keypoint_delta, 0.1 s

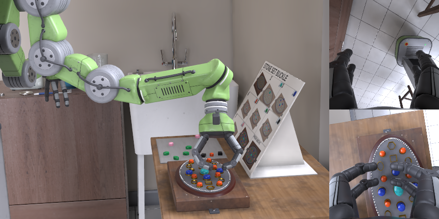R 117 478 1324, -3 91 -42, -100 0 6, 22, tips 18 -19 130, 18 19 130, -18 19 131, -18 -19 131. L -458 455 2162, 0 100 0, 48 0 -88, 126, tips 18 74 147, 18 -74 147, -18 -74 147, -18 74 147. Base. Camera 541, -1 23 97, 100 4 0

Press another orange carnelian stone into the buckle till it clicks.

R501500500496501500505501500t500500500i500500500m500500500r500500500 L500500500500500500500500500
